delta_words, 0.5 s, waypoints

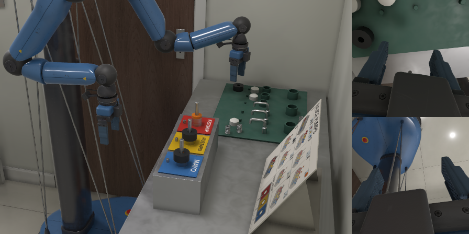R -227 833 1440, 0 100 0, -25 0 -97, 94. L 272 796 1885, -1 100 0, -53 -1 -85, 67. Base. Camera 925, 0 47 88, 100 -1 0

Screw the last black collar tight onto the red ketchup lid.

R right 0 L right 23 down 37 away 107 ccw 16 tipright 1 B500500500
